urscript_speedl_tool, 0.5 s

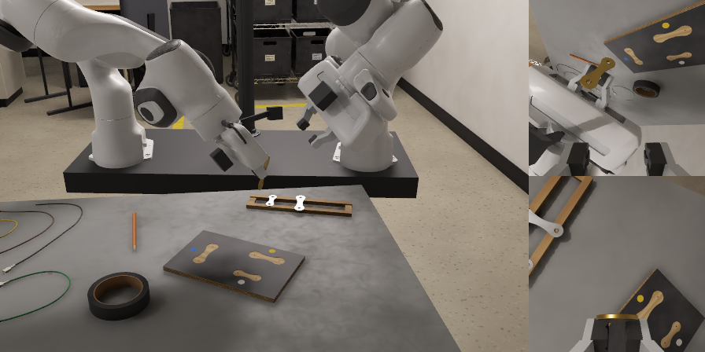R -14 421 919, 58 81 -3, 30 -25 -92, 12. L 81 334 897, -69 72 -4, 38 31 -87, 40. Camera 565, 0 43 90, 100 0 0

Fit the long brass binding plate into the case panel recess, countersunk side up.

speedl(in_tool([-0.060, 0.046, -0.094, -0.12, 0.58, 0.61]), a=5) # right
rq_move(236) # right
speedl(in_tool([-0.083, -0.022, 0.119, 0.06, -0.27, 1.00]), a=5) # left
rq_move(128) # left
